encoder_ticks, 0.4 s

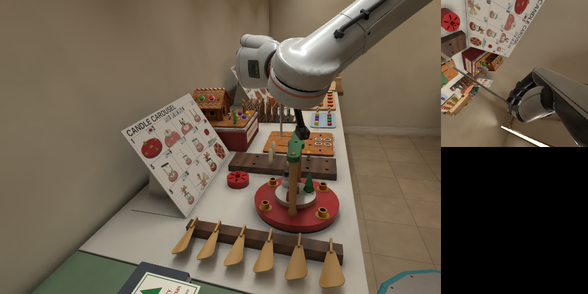R joints -11 34 87 -124 116 -9, 625 -173 388, -54 -84 -1, 84 -54 -3, 1, tips 22 54 177, 34 76 178, 9 76 178, -14 61 79, -31 59 72. Torso joints 536. Base. Camera 767 499 485, 3 -91 -41, -100 1 -10
1924,2432,3040,635,3372,1948,1,22,54,177,34,76,178,9,76,178,-14,61,79,-31,59,72,536,0,0,2048

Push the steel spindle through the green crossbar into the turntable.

1865,2403,3060,616,3468,1887,0,23,68,173,32,70,175,9,69,175,-14,62,79,-30,59,72,536,0,0,2048
